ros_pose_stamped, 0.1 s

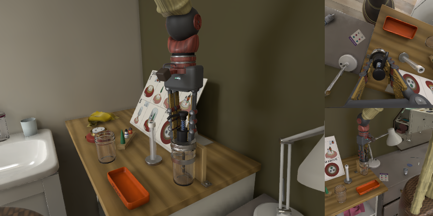R 495 233 156, -1 -1 -100, -45 89 0, 33. Camera 213 -225 382, 42 87 -28, 90 -44 -3
pose: {position: {x: 0.4946, y: 0.2326, z: 0.1564}, orientation: {x: 0.233, y: -0.973, z: 0.002, w: 0.004}}
gripper: {position: 0.0333}

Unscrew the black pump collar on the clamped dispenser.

pose: {position: {x: 0.4948, y: 0.2326, z: 0.1567}, orientation: {x: 0.478, y: -0.878, z: -0.001, w: 0.004}}
gripper: {position: 0.0000}
